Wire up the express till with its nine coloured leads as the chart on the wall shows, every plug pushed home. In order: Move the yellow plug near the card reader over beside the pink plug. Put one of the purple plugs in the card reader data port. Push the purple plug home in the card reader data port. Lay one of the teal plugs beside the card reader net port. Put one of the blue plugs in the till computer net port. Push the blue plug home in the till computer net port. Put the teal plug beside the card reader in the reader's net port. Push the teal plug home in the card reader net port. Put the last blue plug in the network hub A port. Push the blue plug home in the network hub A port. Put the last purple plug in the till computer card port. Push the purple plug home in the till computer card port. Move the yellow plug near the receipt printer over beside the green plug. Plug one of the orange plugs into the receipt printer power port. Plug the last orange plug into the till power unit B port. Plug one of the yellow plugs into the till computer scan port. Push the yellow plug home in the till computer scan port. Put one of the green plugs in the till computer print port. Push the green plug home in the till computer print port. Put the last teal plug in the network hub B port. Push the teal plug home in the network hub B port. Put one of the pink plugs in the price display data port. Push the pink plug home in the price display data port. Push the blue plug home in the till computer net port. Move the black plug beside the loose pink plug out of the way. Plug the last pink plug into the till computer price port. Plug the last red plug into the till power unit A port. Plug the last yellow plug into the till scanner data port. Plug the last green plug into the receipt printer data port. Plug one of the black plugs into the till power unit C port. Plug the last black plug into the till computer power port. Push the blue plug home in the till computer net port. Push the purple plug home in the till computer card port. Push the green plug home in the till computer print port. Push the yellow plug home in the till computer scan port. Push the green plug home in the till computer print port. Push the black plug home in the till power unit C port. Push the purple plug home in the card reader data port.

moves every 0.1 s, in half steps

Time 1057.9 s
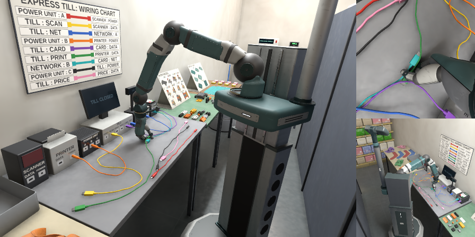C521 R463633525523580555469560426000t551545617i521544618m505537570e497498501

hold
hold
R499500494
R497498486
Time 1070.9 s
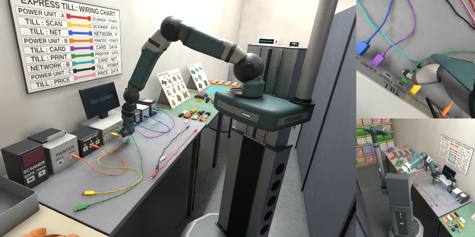C521 R429624514429564530557577471000t550546617i522545619m505537570e494494491

Ri498490493
hold
hold
hold
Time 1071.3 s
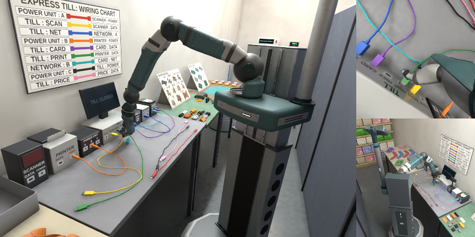C521 R429624514429564530557577471000t550546617i520538614m505537570e494494491

Rt495503500i500504503
Rt500501500
Rt499500500i500504504
hold
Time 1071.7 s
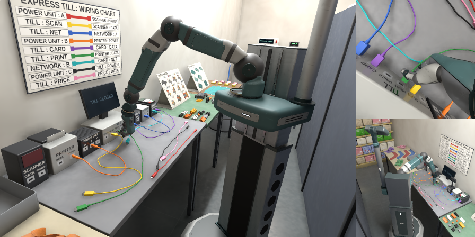C521 R429624514429564530557577471000t552546617i520543618m505537570e494494491

Rt499500500
Ri500499501
Ri500498500
hold
